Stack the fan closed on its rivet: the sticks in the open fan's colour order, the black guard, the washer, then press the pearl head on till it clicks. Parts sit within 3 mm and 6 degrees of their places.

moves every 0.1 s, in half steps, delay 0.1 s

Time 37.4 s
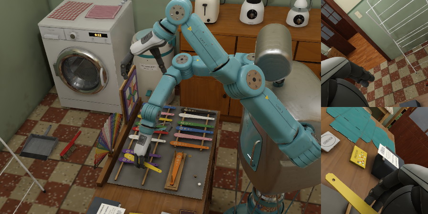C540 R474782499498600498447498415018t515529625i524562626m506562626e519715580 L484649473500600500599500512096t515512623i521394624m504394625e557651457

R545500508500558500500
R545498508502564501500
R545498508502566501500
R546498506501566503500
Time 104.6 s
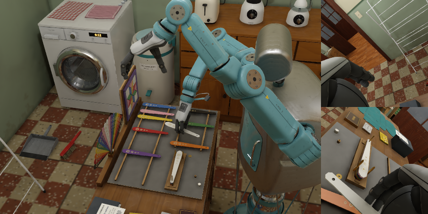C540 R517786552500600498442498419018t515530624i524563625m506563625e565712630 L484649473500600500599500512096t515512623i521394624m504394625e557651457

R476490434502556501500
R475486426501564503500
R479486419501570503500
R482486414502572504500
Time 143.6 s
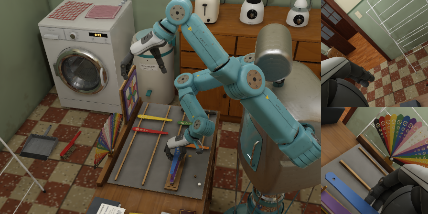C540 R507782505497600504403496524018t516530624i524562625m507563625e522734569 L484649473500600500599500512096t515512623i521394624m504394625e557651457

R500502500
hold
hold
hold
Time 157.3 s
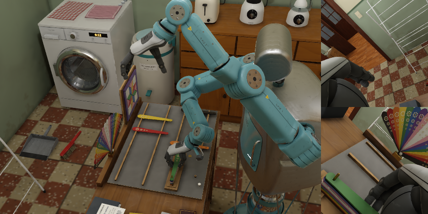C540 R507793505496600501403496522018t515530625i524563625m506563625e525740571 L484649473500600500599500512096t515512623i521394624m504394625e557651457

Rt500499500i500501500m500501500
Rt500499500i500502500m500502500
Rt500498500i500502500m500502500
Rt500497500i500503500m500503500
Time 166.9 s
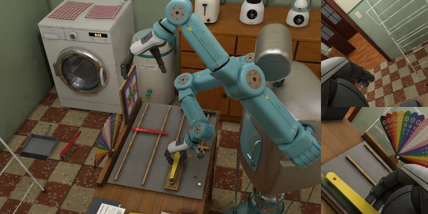C540 R507788505496600504402495521019t515531624i523564625m506564625e522735570 L484649473500600500599500512096t515512623i521394624m504394625e557651457

R500506500498500499500
R500512500496500499500
R500516500494500501500
R500516500494500501500
R500516500494500501500
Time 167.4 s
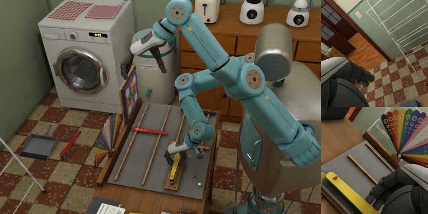C540 R507791505496600502402496521019t515531624i523564625m506564625e523736571 L484649473500600500599500512096t515512623i521394624m504394625e557651457

R499514502t500502500
Rt500501500i500499500m500499500
R500502500t500499500i500501500m500501500
Ri500502500m500502500
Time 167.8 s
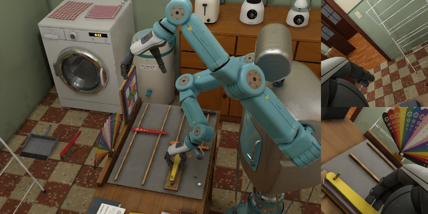C540 R507793505496600500402496521019t515530624i523564625m506564625e524737572 L484649473500600500599500512096t515512623i521394624m504394625e557651457

Rt500498500i500503500m500503500
Rt500498500i500503500m500503500
Rt500497500
hold
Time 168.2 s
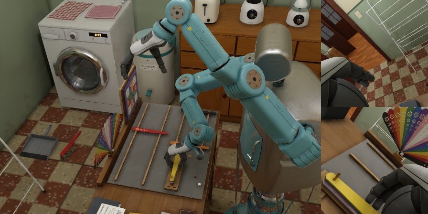C540 R507793505496600500402496521024t515528624i523567625m506567626e524737572 L484649473500600500599500512096t515512623i521394624m504394625e557651457

R500496500
R502480501t501499500e493486500
R503462507500498500500e490476508
R512454525500486500500
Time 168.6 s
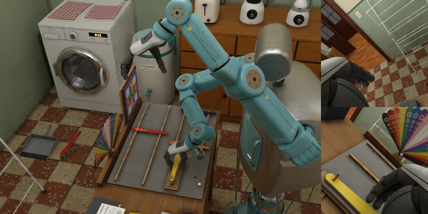C540 R507791505496600499402496521027t515526624i524568625m506568626e523736572 L484649473500600500599500512096t515512623i521394624m504394625e557651457

R521456545500472500500t500499500
R524472554500454500500
R524490551500440500500
R521498545501432498500e537454608
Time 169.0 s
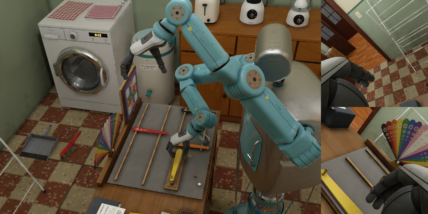C540 R511783512496600499400496501028t515526624i524568625m506568626e524729585 L484649473500600500599500512096t515512623i521394624m504394625e557651457

R520500542501432498500e546452602
R520500539500432500500e554454596
R518500538500430500500
R518500538499430497500
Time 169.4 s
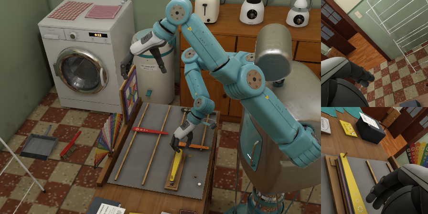C540 R515783521497600498411496454028t515525624i523568625m506568626e534720606 L484649473500600500599500512096t515512623i521394624m504394625e557651457

R518500538499432497500
R520500539499432497500
R520500542500434500500
R520506546500442500500e528454523
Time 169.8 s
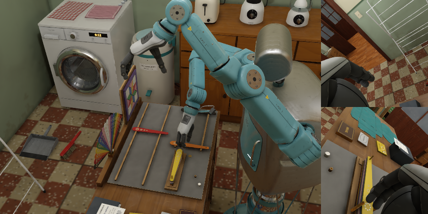C540 R520783530500600497444497417028t515525624i523568625m506568626e545711619 L484649473500600500599500512096t515512623i521394624m504394625e557651457

R523512553500452500500
R522528550500464500500
R520554539500480500500e522524514
R514566526e513540506
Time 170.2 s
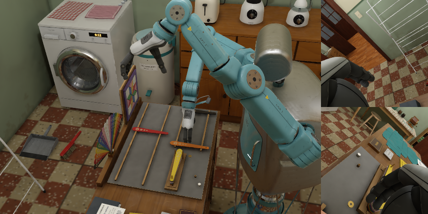C540 R524786540500600496476496403028t515525624i523568625m506568626e552705624 L484649473500600500599500512096t515512623i521394624m504394625e557651457

R507556512e503536499
R501536503e498526496
R500518500e501516498
R500506500e502508501
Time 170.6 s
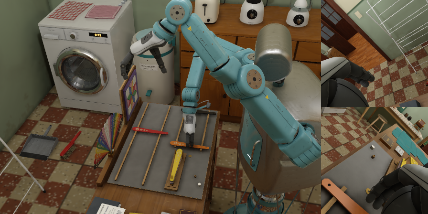C540 R526797543500600496479497402028t515525624i523568625m506568626e553712625 L484649473500600500599500512096t515512623i521394624m504394625e557651457

hold
hold
hold
R500508500498500499500
R501514498
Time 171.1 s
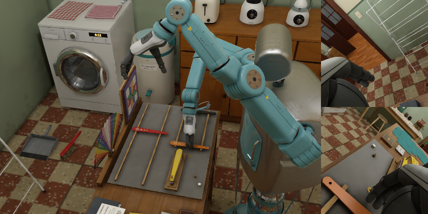C540 R526798543500600497479497402028t515525624i523568625m506568626e553713625 L484649473500600500599500512096t515512623i521394624m504394625e557651457

R501516498499500497500
R500514500
R500512500
R500510500t500503500i500497500m500497500
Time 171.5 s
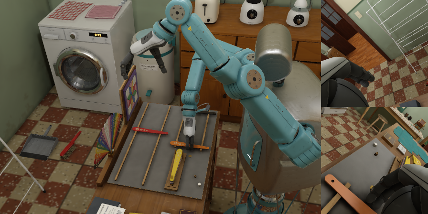C540 R526801543502600496479496402028t515525624i523568625m506568626e552714624 L484649473500600500599500512096t515512623i521394624m504394625e557651457

Rt500505500i500495500m500494500
Ri500495500
Rt500505500i500495500m500495500
Rt500503500i500499500m500499500
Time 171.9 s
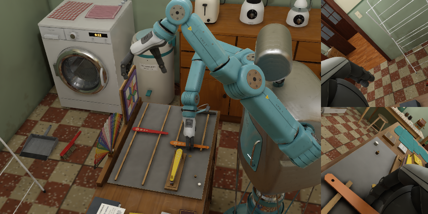C540 R526802543502600496479496402021t515527625i524564625m506563626e551714623 L484649473500600500599500512096t515512623i521394624m504394625e557651457

Rt500505499i500499500m500498499
R500498500i500499499
R500480500t500507498i500497499m500496499
R499456497
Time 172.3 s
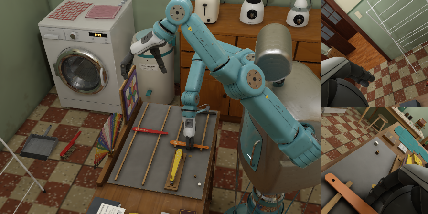C540 R526802543502600496479497402019t515529625i524562625m506562626e552714623 L484649473500600500599500512096t515512623i521394624m504394625e557651457

R493428493
R485412486500504500500
R473428472502522501500
R460454459502544501500
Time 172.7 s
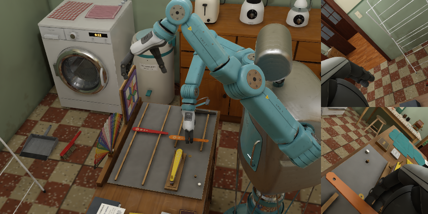C540 R524788542501600496478496402018t515529624i524562625m507562626e555710626 L484649473500600500599500512096t515512623i521394624m504394625e557651457

R458476455502558501500
R461490458502564501500
R464498460502566501500
R465500458501570503500
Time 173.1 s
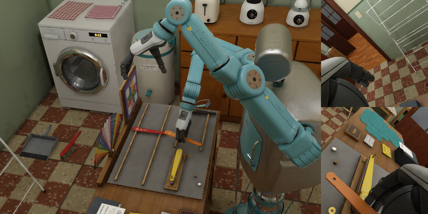C540 R516782534500600498444498417018t515529624i524562625m507562626e548712622 L484649473500600500599500512096t515512623i521394624m504394625e557651457

R468500457501574503500
R472498455501574503500e431538419
R479498452502572504500e429536401
R484500449502572504500e433540384
